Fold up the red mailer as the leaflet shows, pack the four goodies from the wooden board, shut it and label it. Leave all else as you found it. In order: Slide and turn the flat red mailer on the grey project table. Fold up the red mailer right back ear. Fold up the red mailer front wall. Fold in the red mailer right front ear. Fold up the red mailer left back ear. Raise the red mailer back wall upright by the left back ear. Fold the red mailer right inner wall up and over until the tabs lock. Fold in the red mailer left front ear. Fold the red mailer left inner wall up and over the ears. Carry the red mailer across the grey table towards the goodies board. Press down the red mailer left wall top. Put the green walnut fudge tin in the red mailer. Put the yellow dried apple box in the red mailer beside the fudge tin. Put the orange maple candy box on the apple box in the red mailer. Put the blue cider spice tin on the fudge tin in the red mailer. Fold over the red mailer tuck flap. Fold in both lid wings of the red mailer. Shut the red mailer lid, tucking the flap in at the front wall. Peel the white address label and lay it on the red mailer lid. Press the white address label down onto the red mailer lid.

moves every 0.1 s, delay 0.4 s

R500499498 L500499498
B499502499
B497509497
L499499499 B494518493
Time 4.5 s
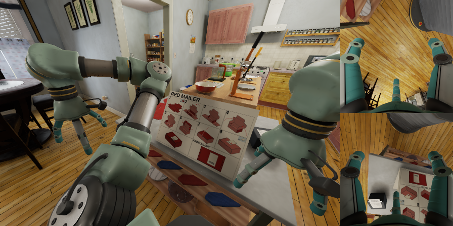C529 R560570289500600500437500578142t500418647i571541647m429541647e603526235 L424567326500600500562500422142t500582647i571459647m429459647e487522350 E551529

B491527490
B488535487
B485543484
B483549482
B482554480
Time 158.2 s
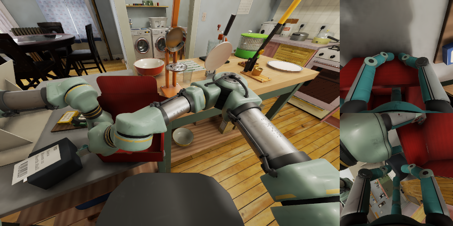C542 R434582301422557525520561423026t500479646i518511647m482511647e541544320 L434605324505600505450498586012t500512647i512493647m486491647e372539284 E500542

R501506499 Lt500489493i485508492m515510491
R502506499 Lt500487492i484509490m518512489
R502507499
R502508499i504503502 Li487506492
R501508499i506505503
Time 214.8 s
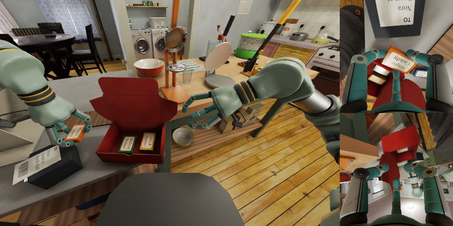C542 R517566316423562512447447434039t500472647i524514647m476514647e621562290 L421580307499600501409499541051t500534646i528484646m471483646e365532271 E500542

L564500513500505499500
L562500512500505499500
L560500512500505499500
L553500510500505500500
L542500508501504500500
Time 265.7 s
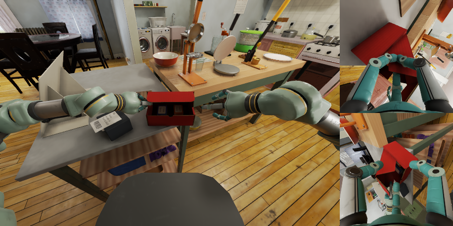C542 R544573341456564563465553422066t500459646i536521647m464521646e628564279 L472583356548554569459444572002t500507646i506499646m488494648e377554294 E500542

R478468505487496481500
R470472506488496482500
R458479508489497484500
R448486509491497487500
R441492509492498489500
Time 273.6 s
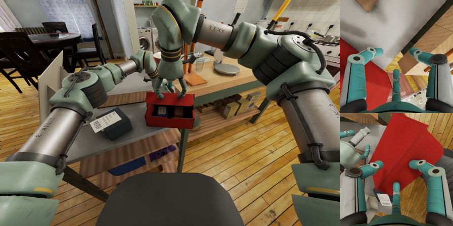C542 R500563348500597524500524403066t500459646i536520647m464521646e565522314 L496595397540589524490478597066t500541647i535479646m465480646e437544321 E500542

hold
L499498499
Ri500501500
L500498498
hold
Ri499501500
R500499498 L500499497
R499500496500501500500 L502499494500501500500
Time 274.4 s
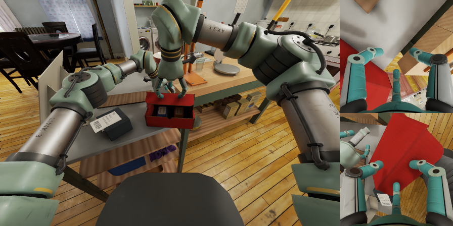C542 R500563349500597524500524403067t500459646i536521647m464521646e565522314 L496594397540589524490478597066t500541647i535479646m465480646e437544321 E500542

R499501495500502500500 L503500491500503500500
R499501493500504500500 L505500488500504500500
R499501493500504500500 L505500487500504500500
R499501493500504500500 L506500486500504500500
R499501494500504500500i500499500 L505500487500504500500
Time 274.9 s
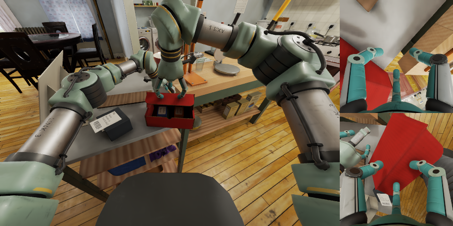C542 R500563348500597524499524403066t500459646i535521647m464521646e565522314 L496595396540589524491478597066t500541647i535479646m465480646e436544321 E500542

R500501494500504500500 L505500488500504500500
R500503494 L504500490500503500500
R500508495501502500500 L504500492500502500500
R500513497502501500500i500501500 L502499495
R500517500505501500500 Li500499500
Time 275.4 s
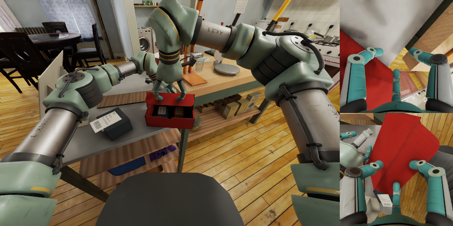C542 R499564345502597524493524403066t500459646i535520646m464521646e564522314 L498595391541589521497478598066t500541647i535480647m465480646e433544321 E500542

R501519504507500500500m499501501
R501519508
R502518509
R501518509m498500501e498519506 Li499498500
R501519506502500499500m498499501 Li499497500
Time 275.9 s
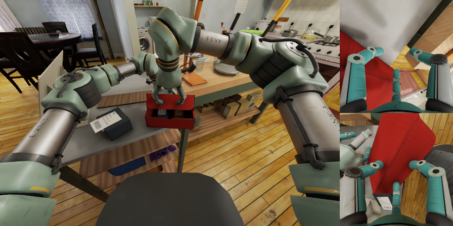C542 R499569345502596528491528405065t500459646i535521646m466520646e565526315 L499595389542589520500478598066t500541647i536481646m465480646e432544320 E500542

R500519500507500499500i500499500
R500519494512500499500m499497500
R500518491514500499500
R500516492513500499500i500498500m500496499e500506501
Re500501500 Li500497500
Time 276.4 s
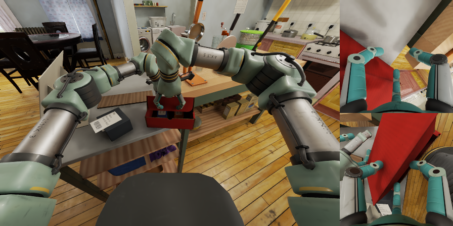C542 R500578348503594533492533406068t500459646i535522646m464523647e566533317 L499596389542589520500478598065t500541647i535480647m465480646e432545320 E500542

R500505498t500502500i498498500m502496499
R500501500501501500500t500506500i494496499m507495499
Rt500507499i493495498m508494498
hold
Ri496497499m505495499
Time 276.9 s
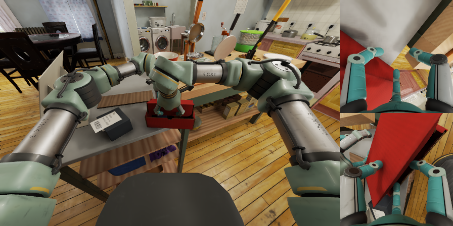C542 R499583346504588547493547412068t500457646i536521646m464522647e567534317 L499596389542589520500478598065t500541647i535480647m465480646e432545321 E500542

hold
Rt500503500i500499501m501497500
Rt500502500m500498500
R501503497496499500500t500501500i502500501m499499500
R501505495490498500500t500499500i505501500m496500500
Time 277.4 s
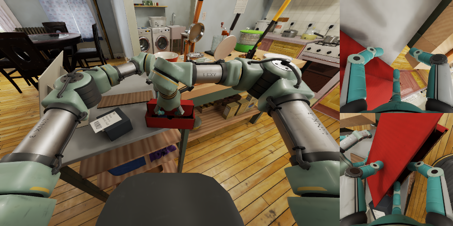C542 R499583346504588547492548412059t500459646i530519645m469520646e567534317 L499596389542589520500478598066t500541647i536479647m465480646e432544321 E500542

R501505495485498501500t500499500i507502500m494501500
R501502495482499501500t500499500
R500500496480500502500i504500501m496500501
R500500496479500502500i503499501m497499501
R500502497478500502500i501500500m499500500
R500504498478499501500t500501501m501500500
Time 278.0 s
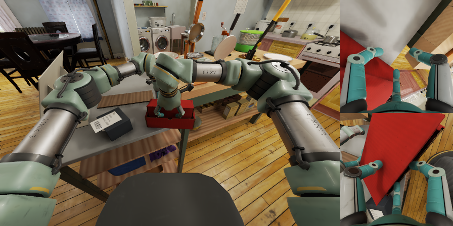C542 R499585344503594534493534406069t500456646i536522646m464523646e567536317 L499596389542589520500478598066t500541647i536479647m465480646e432545321 E500542

R500505498480500501500i499500500 Li500499501
R500505498483500501500
R500505498488500501500t500502500
R500505498 Li499500500
R500504498 Li500502499
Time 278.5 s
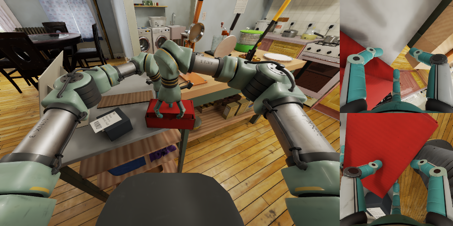C542 R499586343501600504493504400071t500456647i538521647m462522647e565538318 L499596389542589520499478598066t500541647i536478647m465480646e432544320 E500542

Rt500503500
R500501498
hold
Rt500503499
L500498499t500498500i498501500m502501500
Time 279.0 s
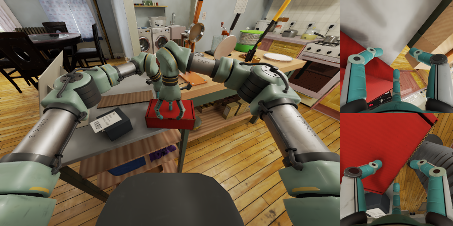C542 R499588342500600494493494400071t500456647i537521647m463522647e564539318 L499596389542589520499478598066t500541647i535479647m465480646e432544320 E500542

R502494498499500500500 L499493502500499500500t500489500i491505500m509505500
R505486497499501500500t500501500 L497485505500498500500t500488500i490506500m510506500
R518485495501504500500t500499500 L492472506t500498500i498501500m502501500
R533491491502508500500t500498500 L486461504t500490497i487507496m513507496
R546497489503511500500 L480456499502501501500t500497500i496502500m503502500
R552500488503512500500e548510490 L475457494505503501500t500490497i489507496m511507496
R553501488503513499500 L470468485510507502500t500502502i502499502m498499502
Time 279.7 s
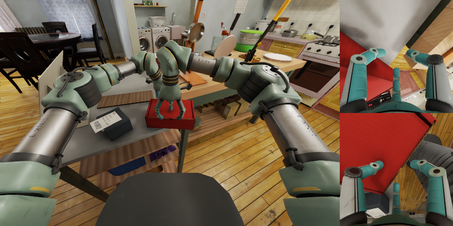C542 R500586342500600493492493401069t500459646i537521647m463522647e566538318 L499593391541589521497478598047t500531647i528484647m472484646e433542320 E500542

R551502488503513499500 L467481477514510503500
R540510490502510499500 L466492471517512504500
R526520493501506499500 L466497469518513504500t500501500
R512529497 L467499468518514504500
R503531500 L467499468518514504500
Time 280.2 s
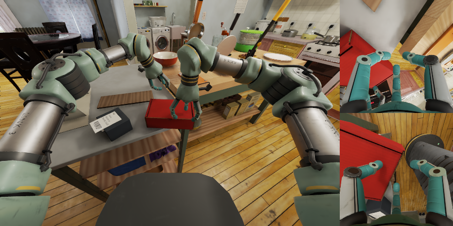C542 R521585337499600498475498403070t500457646i537521647m463522647e587541312 L488576389541588526503471596033t500526646i521488645m479488645e419533316 E500542

R497525503 L468499468518514504500
R494516506 L468499468518513504500
R490508509501500500500 L468499468518513504500
R487502512501499500500 L468499468518513504500
R484500513500498500500 L467499469518514504500
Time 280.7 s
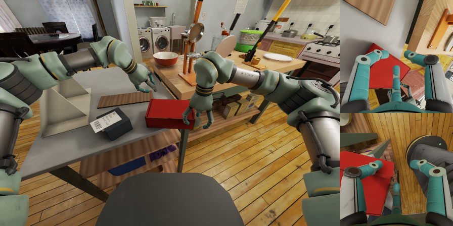C542 R530596336500600499468499405070t500457646i537521647m463522647e594548310 L473575377543580541523446581039t500528647i524486647m476487647e393535304 E500542

R483499514500497500500t500499501 L467499469518513504500
R482499514500497500500m499499500 L467499470518513504500
R482499514501497500500 L468499470518513504500
R483499514501497501500m499498500 L468499470518514504500
R483499514501497501500 L468499470518513504500
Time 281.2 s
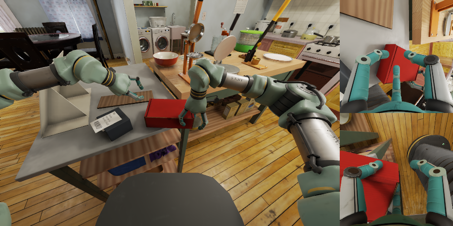C542 R525599341500600499469500405070t500458646i537521647m463522647e588549314 L459575364548569554541428556039t500528647i524486647m476486647e373541287 E500542

R489496508500497500500 L468499470518513504500
R496491501 L468499470518513504500
R502479497500498500500m499498500 L468498470519514504500
R504466496 L468498469519514505500
R507458499502503501500m500501500 L469498470518513505500
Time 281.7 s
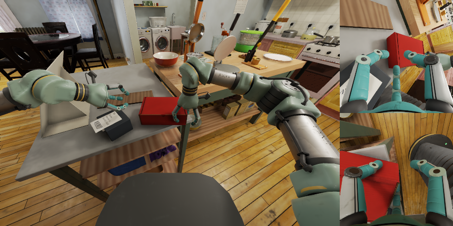C542 R518599347500600500472500404070t500457647i537521647m463522647e580548316 L444574351556556561554420524039t500528647i524486647m476486647e359549264 E500542

R509458502503507501500 L469499471518513505500
R514465507504512501500 L469499472518513504500
R518473511506516502500 L470499472518513504500
R521479514507520502500e510495496 L470498472518513504500e501509463
R522482515508521502500 L470497471519513504500
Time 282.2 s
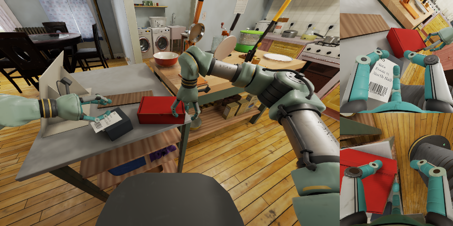C542 R519588347500600501472501404071t500456647i537521647m462521647e581539315 L429574339565542563561421490039t500528647i524486647m476486647e353554240 E500542

R522482515508521502500 L469497471519514504500
R522482514508521502500 L468498471519514504500
R521482514508521502500 L471497473518513504500
R519484513507519502500 L475497477516511504500
R514489509505514501500 L484498484511508503500
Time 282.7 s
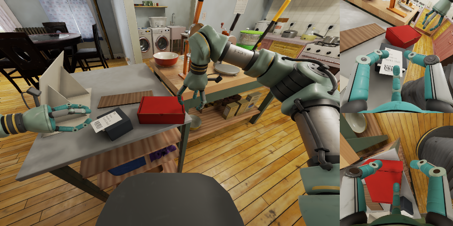C542 R527577353499599511448509415071t500456647i537521647m463522647e587536312 L415574326575530559560432458039t500528647i524486647m476486647e353558222 E500542

R508494505 L492499491
R504497501
hold
hold
L501498499
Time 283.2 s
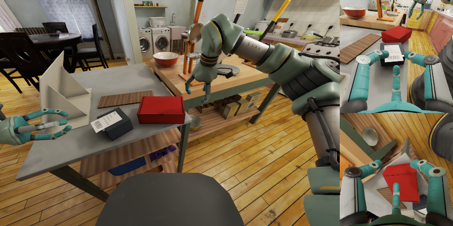C542 R534570360501598521426515434071t500456647i537521647m463522647e590533310 L404573317583521552554447434039t500528647i524486647m476486647e354561215 E500542

hold
hold
L502498500
hold
L502499500
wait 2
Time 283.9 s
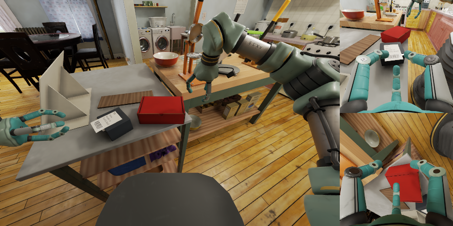C542 R535570360501598521426515435071t500456647i537521647m463522647e590533310 L404573316583521551554448434039t500528647i524486647m476486647e354561215 E500542

L501498499
L502500500
L506506502
L510515505
L513521507
L514525509
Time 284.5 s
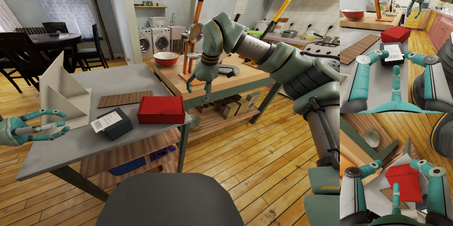C542 R535570360501598521426515435071t500456647i537521647m463522647e590533310 L404574317583521551554448434039t500528647i524486647m476486647e354561215 E500542

L515526509500499500500
L515526510
L515524510
R501499499 L515520510
L515513510
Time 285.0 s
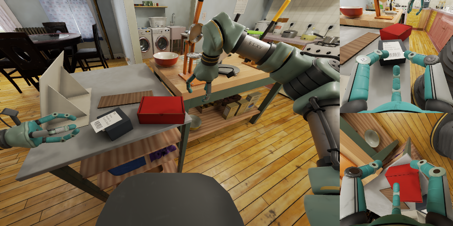C542 R535570360501598521426515435071t500456647i537521647m463522647e590533310 L409583320583521551554448434039t500528647i524486647m476486647e354561220 E500542

L515505511
L514500511
L513499510
hold
hold
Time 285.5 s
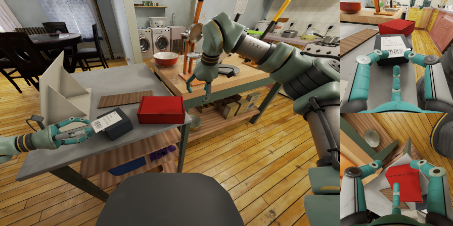C542 R535570360501598521426515435071t500456647i537521647m463522647e590533310 L415591325583520552554448434039t500528647i524486647m476486647e353559228 E500542

hold
L501498499t500499500i499501500m501500500
Lt500495500i495503500m505502500
hold
Lt500495500i495503500m505503500
Lt500495500i495503500m505503500
Lt500495500i495503500m505503500
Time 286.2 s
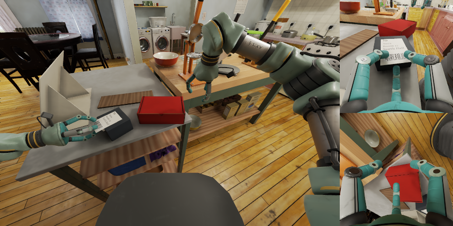C542 R535570360501598521426515435071t500456647i537521647m463522647e590533310 L418592328583521552554448434038t500527647i523487647m477486647e353558232 E500542

Lt500495500i495503500m505503500
Lt500495500i495503500m505503500
Lt500495500i495503500m505503500
Lt500495500i495503500m505503500
Lt500495500i494503500m505503500
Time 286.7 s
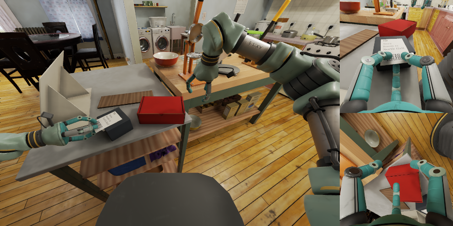C542 R535570360501598521426515435071t500456647i537521647m463522647e590533310 L418592328583521552554448434021t500519647i516491647m484491647e353558232 E500542

Lt500495500i494503499m505503499
Lt500495500i493503499m505503500
Lt500498499i495502497m503502498
Lt500495497i491504495m507505495
Lt500494496i490504494m509506494
